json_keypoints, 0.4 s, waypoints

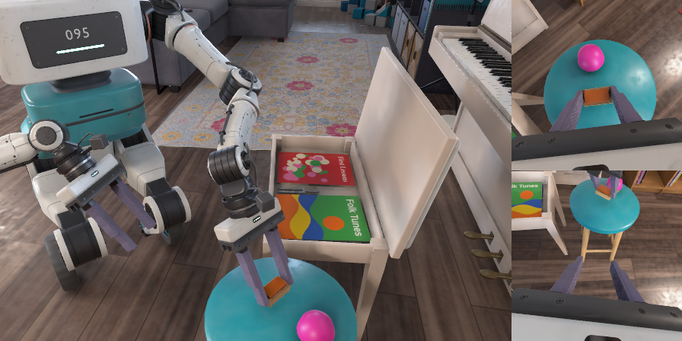R 443 -31 557, 51 36 -78, 58 -82 0, 60. L 688 140 512, 46 8 -88, 18 -98 0, 59. Camera 1058 -162 1106, -68 47 -56, 57 82 0
{"right": {"points": [382.1, -74.1, 651.4, 420.0, 1.2, 557.2, 466.1, -63.9, 557.5]}, "left": {"points": [632.6, 130.4, 617.6, 695.1, 101.3, 511.7, 681.1, 178.7, 511.4]}}

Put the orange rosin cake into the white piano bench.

{"left": {"points": [582.5, 217.8, 628.5, 647.8, 224.8, 522.4, 605.9, 279.2, 522.4]}}
